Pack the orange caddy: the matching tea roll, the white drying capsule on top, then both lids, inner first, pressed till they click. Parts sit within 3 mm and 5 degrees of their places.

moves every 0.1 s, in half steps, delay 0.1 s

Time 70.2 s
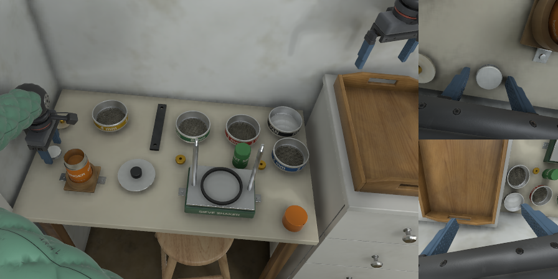C554 R618644421500600500404500472110e738603380 L407732407500600500492500400043e424609299

hold
L502494498
L502482498500500500497
L505464497500500500497e506490511
L515438495500500500497e499472504
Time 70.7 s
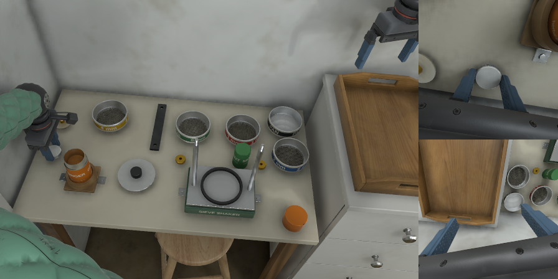C554 R618644421500600500404500472110e738603380 L407730407500600500492500400043e423607298

L528416491500500500497e493462494
L537402487500500500497e489458483
L542396484e488454477
L542402474e486458477
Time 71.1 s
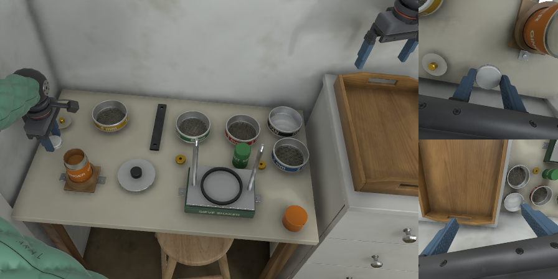C554 R618644421500600500404500472110e738603380 L412715406500600500492500400043e420599293

L544410464e486464467
L551434449e486470460
L559460439e487480463
L558490436e490494469
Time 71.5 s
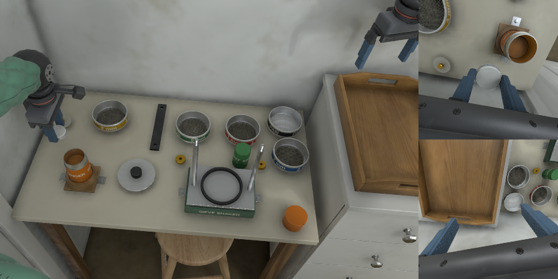C554 R618644421500600500404500472110e738603380 L422697397500600500492500400043e414588279

L551506441
L534514462
L519518479
L508510491
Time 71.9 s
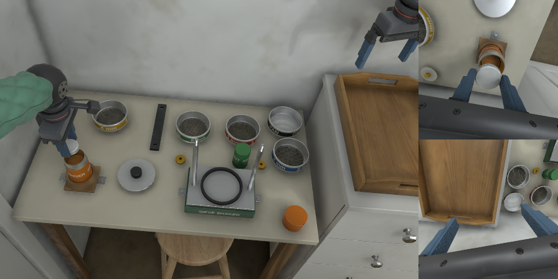C554 R618644421500600500404500472110e738603380 L431698388500600500492500400043e413588274

hold
hold
hold
hold
